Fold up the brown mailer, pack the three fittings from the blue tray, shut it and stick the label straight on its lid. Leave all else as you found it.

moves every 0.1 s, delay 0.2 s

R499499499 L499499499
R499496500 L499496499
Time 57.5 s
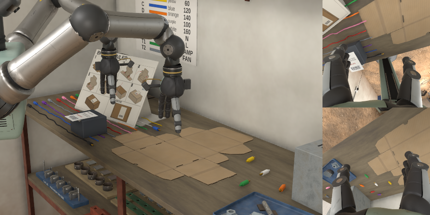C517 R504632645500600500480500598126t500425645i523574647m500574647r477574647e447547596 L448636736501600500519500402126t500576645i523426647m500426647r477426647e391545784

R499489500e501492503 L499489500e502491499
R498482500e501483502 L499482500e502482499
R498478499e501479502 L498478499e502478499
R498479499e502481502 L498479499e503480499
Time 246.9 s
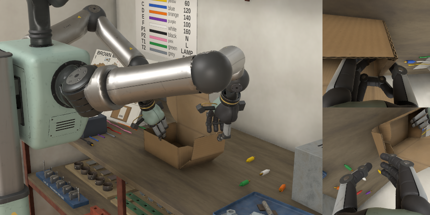C517 R541642645485586548474450583019t500481645i523518647m500518647r477518647e523568541 L496671718531590532442491581005t500516648i523494642m500494647r477525582e433563739

hold
R499499501
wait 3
Rt500503500i500505500m500505500r500491497
Ri500506500m500507501
Ri500506500m500507501r500491497
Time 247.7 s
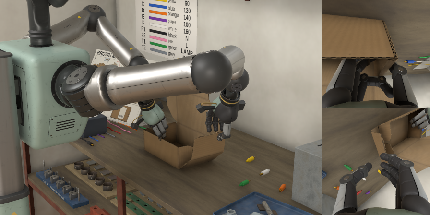C517 R541642645485586548474450583019t500481645i523519647m500519647r477517647e523568541 L496671718531590532442491581005t500516648i523494642m500494647r477525582e433563739

Ri500507501m500507501r500492497
Ri500507500m500506500r500492496
Ri500507500m500506500r500492496
Ri500506500m500506500r500492496
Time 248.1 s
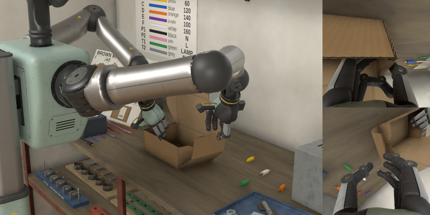C517 R541642645485586548474450583025t500484645i523527648m500527648r477506642e523568541 L496671718531590532442491581005t500516648i523494642m500494647r477525582e433563739

Ri500507500m500506500r500492496
Ri500507500m500506500r500492495
Ri500507500m500506500r500493495
Ri500506499m500506499r500493495
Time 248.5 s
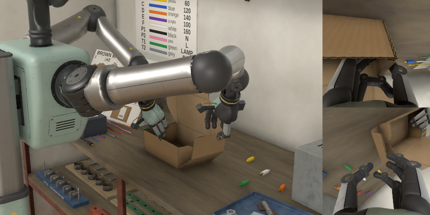C517 R541642645485586548474450583032t500484645i523535648m500534648r477496637e523568541 L496671718531590532442491581005t500516648i523494642m500494647r477525582e433563739

Ri500506499m500506499r500493495
R500502501i500505499m500507499r500488489
R501516500503500501500i500504500r500489490
R501532499506501502500r500492491
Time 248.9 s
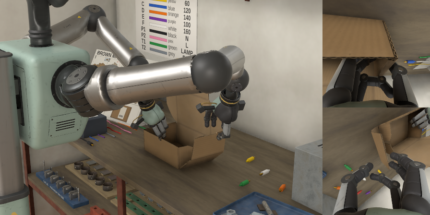C517 R541642645485586548474450583038t500484645i523541647m500540647r477489632e523568541 L496671718531590532442491581005t500516648i523494642m500494647r477525582e433563739

R500539498509501503500r500496493
R498539500510501503500r500498494
R496536504511500503500r500499494
R494532508510500503500r500499494
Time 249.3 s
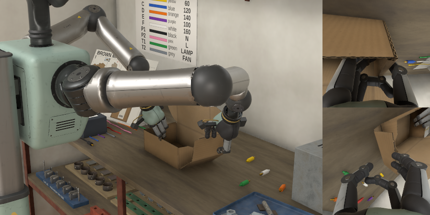C517 R541657645483580558477439576042t500484645i523545647m500544647r477479620e522578537 L496671718531590532442491581005t500516648i523494642m500494647r477525582e433563739

R491524512509500502500i500499499r500499494
R488516516507500501500i500498499r500499494
R486509520506500501500i500496499r500499494
R485504522505500502500i500496500r500500494
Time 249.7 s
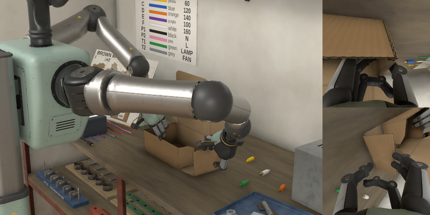C517 R538667650480570568480429567042t500484645i523545646m500544647r477478612e523584537 L496671718531589532442491581005t500516648i523494642m500494647r477524582e433563739

R486499521505499502500i500496501r500500494
R488494518506498501500i500496502r500500494
R489491517508495502500i500498502r500501494
R490490519510491504500i500502500r500501494
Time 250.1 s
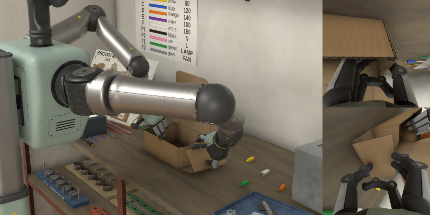C517 R533668657477565573481424562042t500484645i523542646m500544647r477477605e525586540 L496671718531589532442491581005t500516648i523494642m500494647r477525582e433563739

R491490520509489504500r500501495
R491490520506489502500t500499501
R491490519501491500500t500498501
R492491517497492498500t500497502i500501500
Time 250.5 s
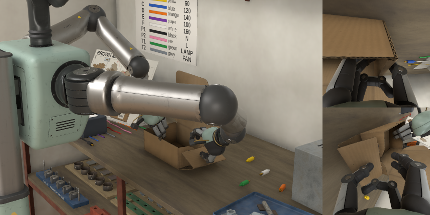C517 R528663666463554576476416548041t500485645i523543647m500544647r477478598e528588546 L496671718531590532442491581005t500516648i523494642m500494647r477525582e433563739

R493493515494493497500t500496502
R493495513492494496500
R494500510489496493500t500498500e505482527
R496504507487499491500t500499499e504479525
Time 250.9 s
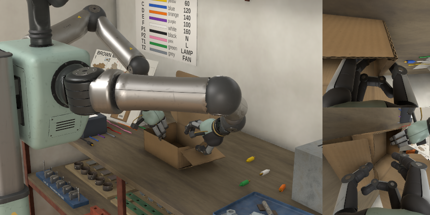C517 R525660672458561567468421552043t500482646i523544647m500544647r477478598e531584556 L496671718531589532442491581005t500516648i523494642m500494647r477525582e433563739

R498503504491500494500t500501498
R499501502t500502498
Rt500502498
hold
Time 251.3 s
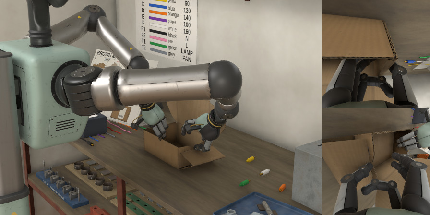C517 R524661673462572558461430560042t500484644i523544647m500544647r477478598e532578562 L496671718531589532442491581005t500516648i523494642m500494647r477525582e433563739

Rt500500501
Rt500498503
R499498500500501500500t500496504
R499491495500504500500t500495504
